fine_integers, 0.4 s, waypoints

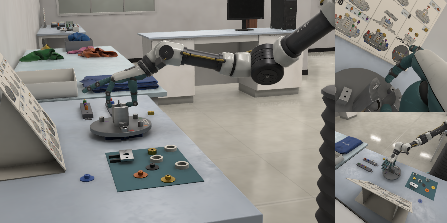R 588 -557 91, 30 0 -95, 95 -12 30, 82, tips 15 14 109, 21 67 125, 4 153 102, -18 145 98, -38 123 85. Base. Camera 746 770 407, -23 -94 -25, -97 24 -2
58843,-55662,9066,21847,19397,3326,8186,1535,1357,10861,2089,6745,12543,404,15340,10216,-1760,14509,9756,-3826,12314,8489,0,0,0

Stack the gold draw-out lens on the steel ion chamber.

58814,-55685,11838,21741,19329,3424,8137,1542,1370,10858,2078,6738,12510,406,15264,10282,-1755,14507,9760,-3805,12291,8548,-2,2,0
